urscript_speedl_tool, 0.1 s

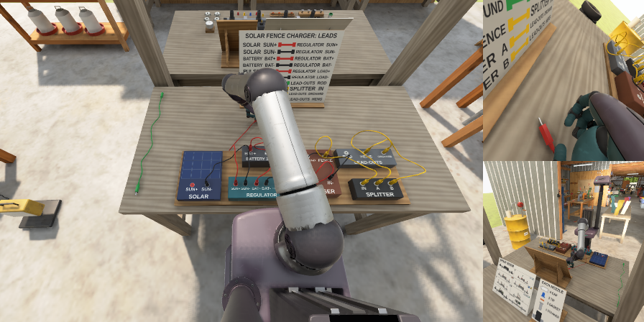R 76 762 636, 0 100 0, 99 0 -14, 15, tips 17 26 106, 17 68 108, 7 44 75, -10 40 66, -22 39 60. Base. Head 0 62. Camera 1642, 0 88 47, 100 0 0

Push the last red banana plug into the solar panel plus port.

speedl(in_tool([0.010, -0.001, 0.080, 0.00, 0.00, 0.00]), a=5)
rq_move(215)
set_thumb([0.000, 0.000, 0.000])
set_index([0.000, 0.000, 0.000])
set_middle([0.000, 0.000, 0.000])
set_ring([0.000, 0.000, 0.000])
set_little([0.000, 0.000, 0.000])
set_base([0.000, 0.000, 0.00])
set_head([0.00, 0.00])
